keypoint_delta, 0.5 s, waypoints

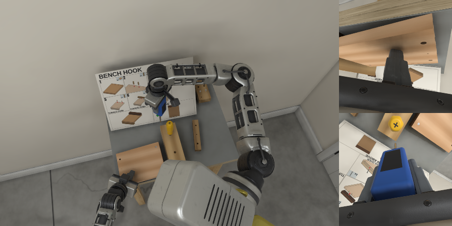R -42 980 519, 0 100 0, -52 0 -85, 42. L -165 1212 309, 25 69 68, -94 0 34, 0. Base. Camera 1253, 0 90 44, 100 0 0

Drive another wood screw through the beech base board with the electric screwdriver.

R594503567492500493508500507 L501506500496502500504502497 B500500500
